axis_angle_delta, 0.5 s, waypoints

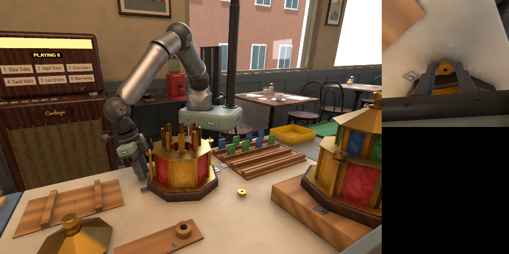R 625 73 11, -10 25 -96, -93 -37 0, 34. Base. Camera 1059 485 362, -84 -45 -32, -46 89 -2

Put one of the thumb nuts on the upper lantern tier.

position: 0.0 0.0 1.0; gripper: 0.0
base: 0.0 0.0 0.0
